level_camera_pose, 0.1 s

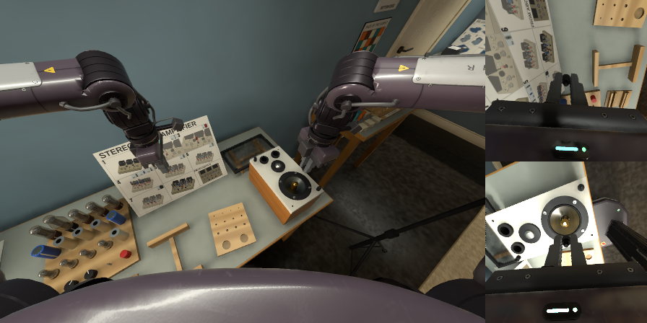R 201 416 301, 0 100 -1, 29 -1 -96, 13. L -247 416 300, 0 100 0, 30 0 -96, 13. Base. Head 0 52. Camera 1507, 0 79 61, 100 0 0
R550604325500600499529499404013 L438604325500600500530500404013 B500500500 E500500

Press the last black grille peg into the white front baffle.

R550604325500600500529499404000 L438604324500600500529500404000 B482508452 E499500
